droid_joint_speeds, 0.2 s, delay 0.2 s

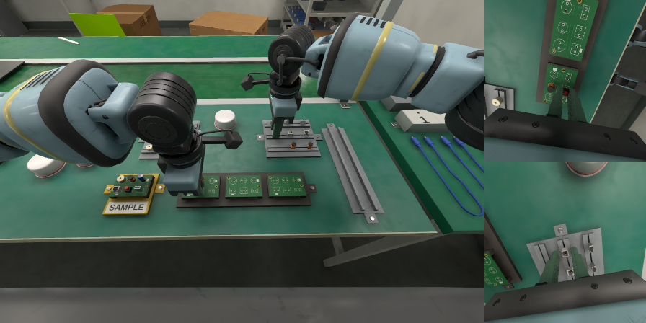R joints 130 20 -97 77 -85 86 -34, 603 -95 35, -1 0 -100, 100 1 -1, 23. L joints 121 32 -83 122 88 -96 1, 417 97 43, 0 0 -100, -100 -1 0, 11. Torso joints 258. Base. Head 0 54. Camera 231 0 398, 58 0 -81, 0 -100 0

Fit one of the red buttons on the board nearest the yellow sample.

[-0.02, 0.00, -0.01, 0.00, -0.01, -0.01, 0.00, 0.79, -0.02, -0.01, -0.02, -0.01, -0.03, 0.02, 0.00, 0.92, 0.000, 0.000, 0.000, 0.00, 0.00, 0.00]
